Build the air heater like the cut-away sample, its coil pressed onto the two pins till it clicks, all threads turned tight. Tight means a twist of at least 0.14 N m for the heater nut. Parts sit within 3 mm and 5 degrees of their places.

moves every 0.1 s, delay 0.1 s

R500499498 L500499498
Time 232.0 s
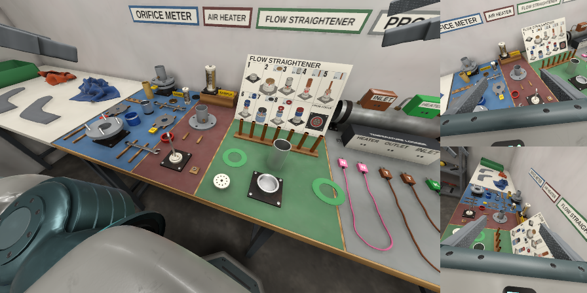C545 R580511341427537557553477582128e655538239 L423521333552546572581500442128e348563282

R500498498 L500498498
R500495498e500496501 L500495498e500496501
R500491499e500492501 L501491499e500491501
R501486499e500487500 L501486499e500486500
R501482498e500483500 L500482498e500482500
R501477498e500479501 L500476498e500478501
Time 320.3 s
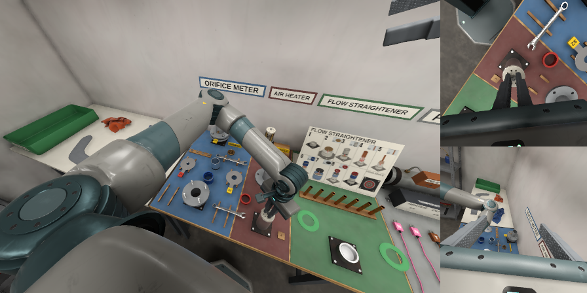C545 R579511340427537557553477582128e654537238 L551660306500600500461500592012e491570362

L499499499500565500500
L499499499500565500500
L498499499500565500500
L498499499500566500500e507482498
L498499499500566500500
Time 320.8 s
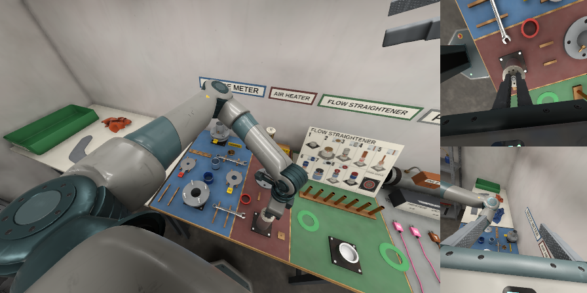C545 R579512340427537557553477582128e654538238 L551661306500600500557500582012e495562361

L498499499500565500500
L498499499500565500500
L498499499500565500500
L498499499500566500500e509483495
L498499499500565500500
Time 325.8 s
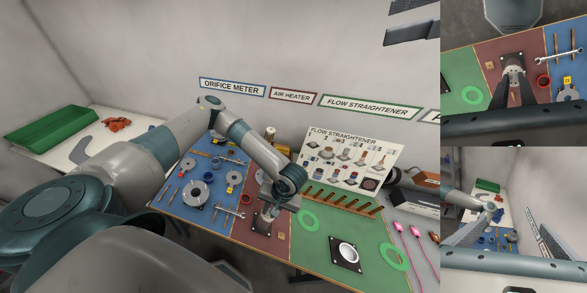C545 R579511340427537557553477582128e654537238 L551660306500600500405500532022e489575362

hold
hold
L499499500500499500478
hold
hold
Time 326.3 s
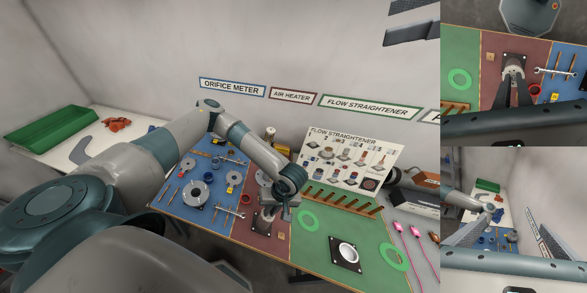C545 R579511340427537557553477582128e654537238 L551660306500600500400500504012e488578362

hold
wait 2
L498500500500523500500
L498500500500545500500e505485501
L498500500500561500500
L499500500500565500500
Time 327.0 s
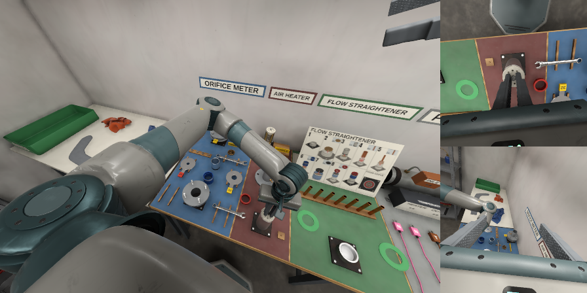C545 R579511340427537557553477582128e654538238 L551661306500600500407500536012e489576362

L499500500500565500500
L499500500500565500500e507482500
L499500499500565500500
L499500499500566500500
L499500499500566500500e507482499
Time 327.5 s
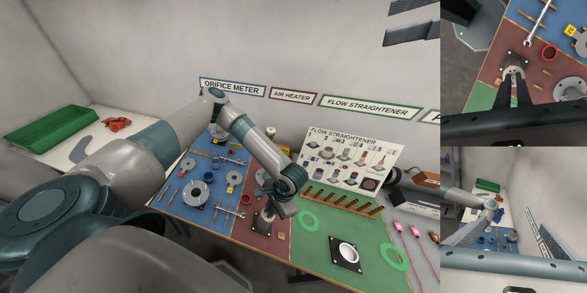C545 R579511340427537557553477582128e654538238 L551660306500600500480500598012e492568362

L499500499500563500500
L499500499500550500500
L499500499500536500500
L499500499500526500500
L499500499500523500500
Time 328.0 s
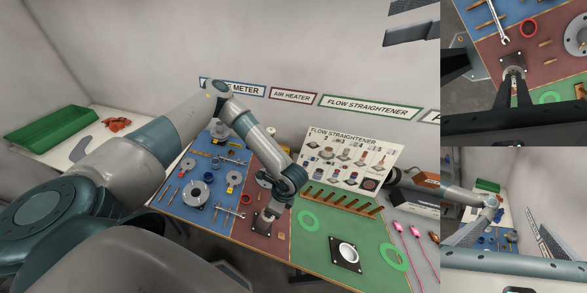C545 R579511340427537557553477582128e654538238 L551661306500600500556500583012e495561361

L499500499500522500500
L499500499500524500500e503494499
L499500499500536500500
L499500499500551500500
L499500499500561500500e507484497
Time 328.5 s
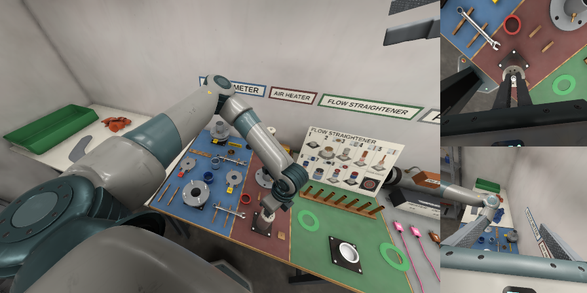C545 R579511340427537557553477582128e654537238 L551660306500600500586500551012e496558361

L499500498500564500500
L498500498500565500500
L498500498500565500500
L498500498500566500500
L498500498500566500500
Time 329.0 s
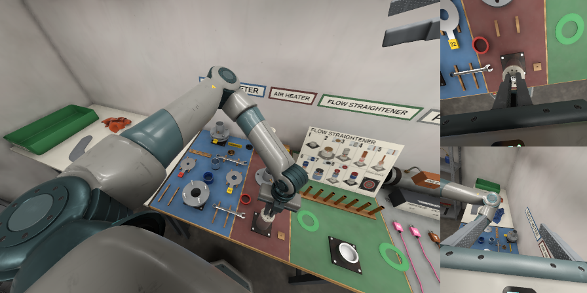C545 R579512340427537557553477582128e654538238 L551661306500600500590500457012e499552359

L498500498500566500500e509485494
L498500499500565501500
L498500499500565501500
L498500499500565501500
L498500499500566500500
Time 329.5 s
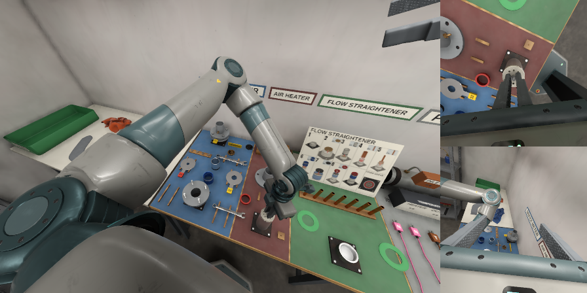C545 R579512340427537557553477582128e654538238 L551661306500600500512500401012e503545357

L498500499500562500500
L498500499500543500500
L498499499500522500500
hold
hold
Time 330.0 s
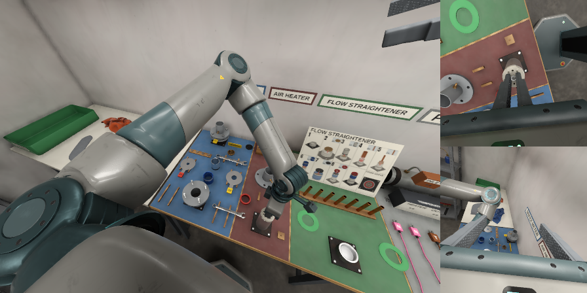C545 R579512340427537557553477582128e654538238 L551661306500600500446500416012e505542355

hold
L498499499500499500510
hold
hold
hold
L499500500500497500500
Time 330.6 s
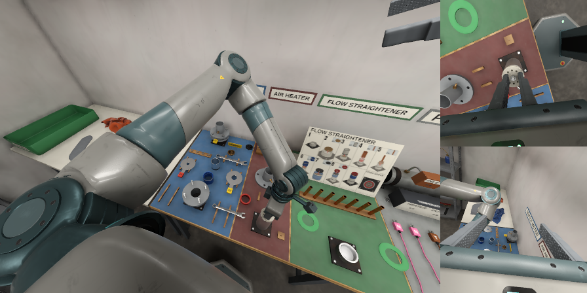C545 R579512340427537557553477582128e654538238 L551661306500600500446500416022e505542355

L499500500500479500500e499503501
L498500500500459500500
L498499500500444500500
L498499500500439500500
L498499500500438500500
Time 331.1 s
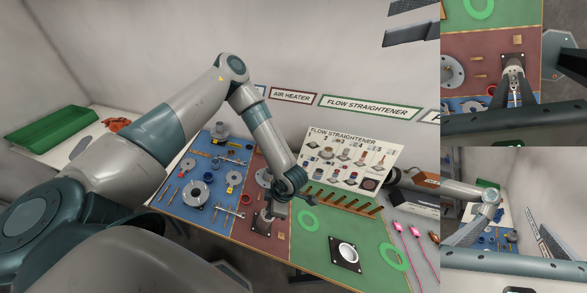C545 R579512340427537557553477582128e654538238 L550661306500600500483500401022e504544356

L499499500501438499500e493513505
L499500499501439500500
L499500499500439500500
L499499499500438500500e494512504
L498500500500438500500
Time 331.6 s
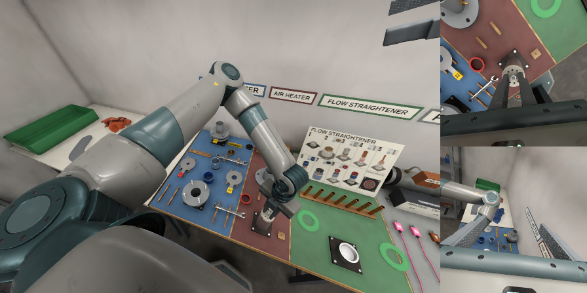C545 R579511340427537557553477582128e654537238 L551660306500600500570500429022e501549358

L498499499500438499500
L498500500500438500500
L498499499500438500500
L499500500501438500500e493514504
L499499499501438500500
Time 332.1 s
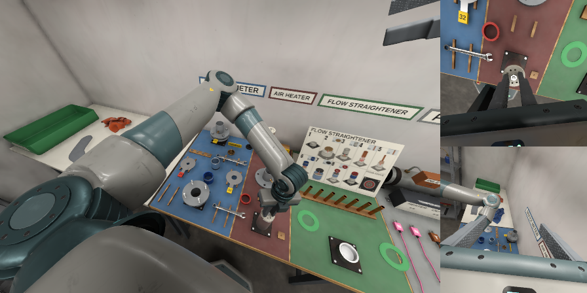C545 R579511340427537557553477582128e654537238 L550661306500600500599500516022e497556360

L499500500500439500500
L499500499500439500500e494516502
L498500500500438500500
L498499500500438500500
L498499500500438500500
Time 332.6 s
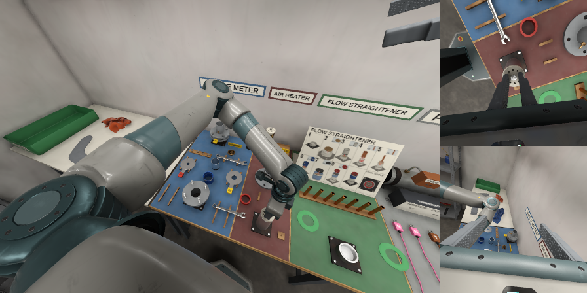C545 R579512340427537557553477582128e654538238 L551661306500600500544500590022e495562361

L499499499500438500500e494515501
L499500499500442500500
L499499499501459499500
hold
hold
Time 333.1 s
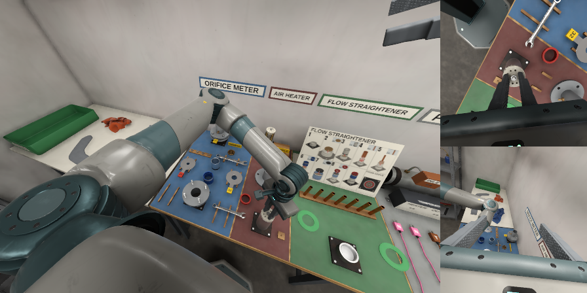C545 R579511340427537557553477582128e654537238 L551661306500600500459500591022e492569362

L499499500500499500478
hold
hold
hold
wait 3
L499499499500523500500
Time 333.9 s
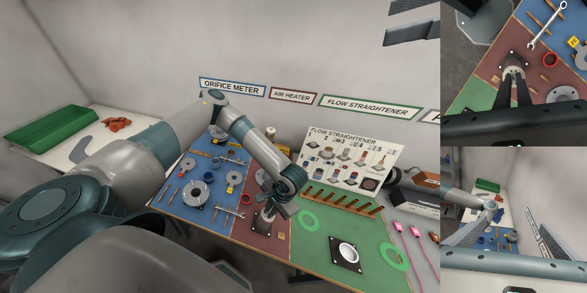C545 R579511340427537557553477582128e654537238 L551661306500600500454500589012e492569362

L499499499500545500500
L499499499500561500500e507482499
L499499499500564500500
L499499499500565500500
L499499499500566500500
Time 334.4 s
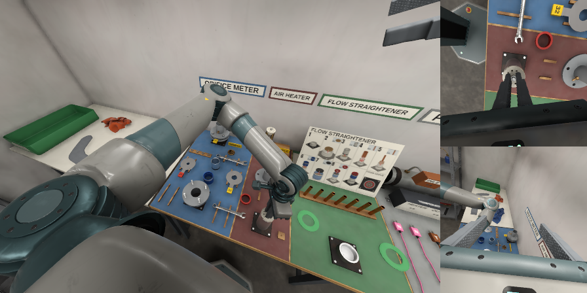C545 R579511340427537557553477582128e654537238 L551661306500600500515500599012e494564361

L499499499500566500500e508483497
L499499499500566500500
L499499499500565500500
L499499499500565500500
L498499498500565500500e508483496
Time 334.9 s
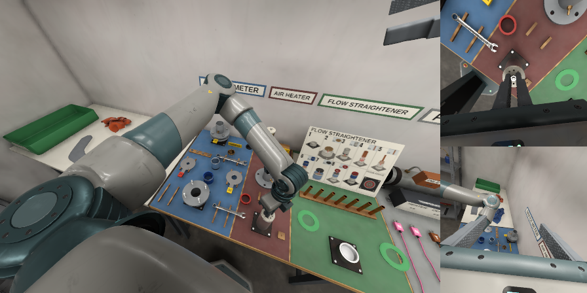C545 R579511340427537557553477582128e654537238 L551661306500600500592500540012e497557361

L498499498500566500500
L498499498500566500500
L498499498500566500500
L498499498500565500500
L498499499500565500500
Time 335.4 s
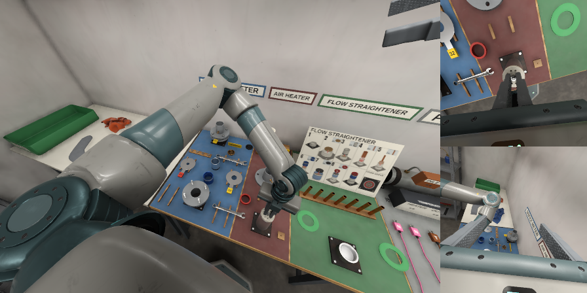C545 R579512340427537557553477582128e654538238 L551661306500600500583500444012e500550359

L498499499500565500500e508486494
L498499499500564500500
L498499499500554500500
L498499499500542500500
L498499499500531500500
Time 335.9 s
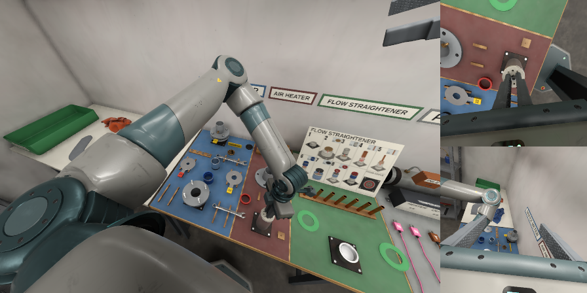C545 R579511340427537557553477582128e654537238 L551661306500600500501500400012e503544357

L498499499500524500500
L498499499500515500500
hold
hold
hold
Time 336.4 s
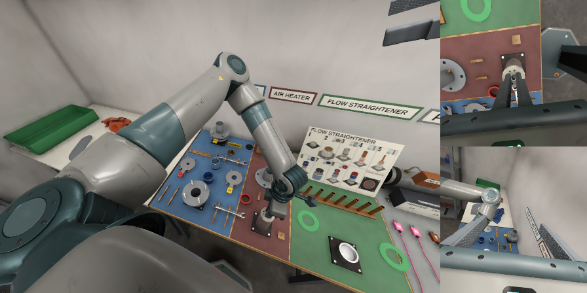C545 R579511340427537557553477582128e653537238 L551661306500600500469500405012e504543356

L498499499500501500522
hold
hold
hold
hold
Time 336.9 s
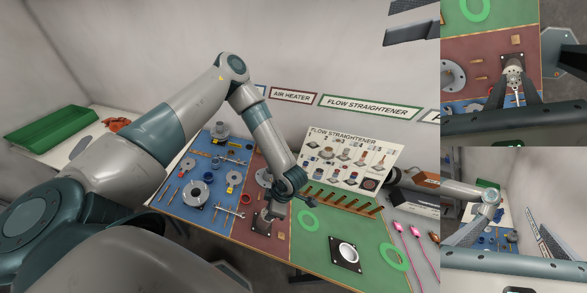C545 R579511340427537557553477582128e654537238 L551661306500600500468500405034e504543356

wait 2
L496481499
L493464497
L483454493e486462500
L470458487
L459468483
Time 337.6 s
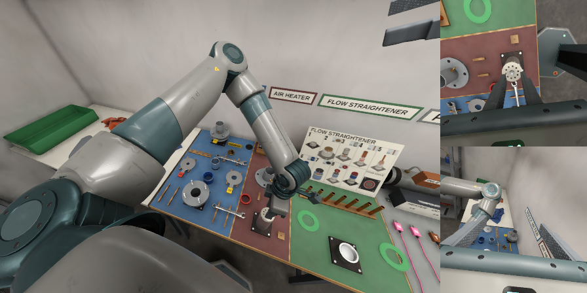C545 R579511340427537557553477582128e653537238 L549652305501600500468500405034e501535356

L453477481
L454483482
L460486484
L474491489
L487496494
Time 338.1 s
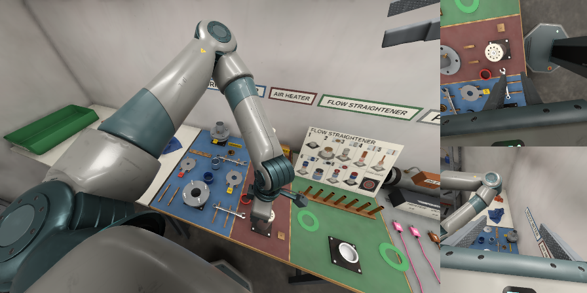C545 R579512340427537557553477582128e654538238 L531641298501600500468500405034e494526357

hold
L498500499
hold
hold
hold
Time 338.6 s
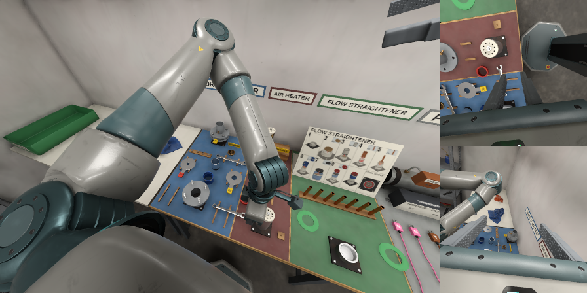C545 R579512340427537557553477582128e654538238 L528640296500600500468500405034e493526357

hold
hold
hold
hold
hold
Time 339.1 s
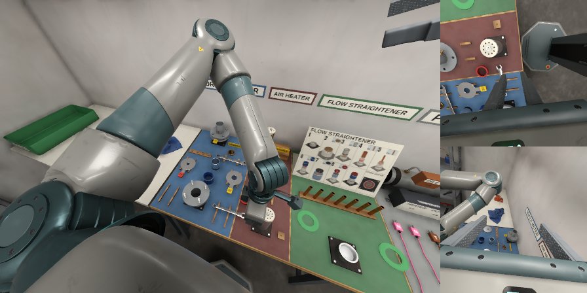C545 R579512340427537557553477582128e654538238 L528640296500600500468500405034e494526357

hold
hold
hold
hold
hold
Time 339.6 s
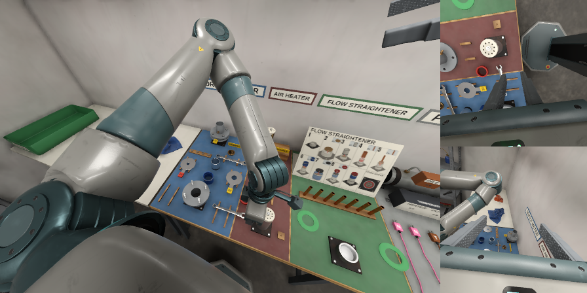C545 R579512340427537557553477582128e654538238 L528640296500600500468500405034e493526357

done
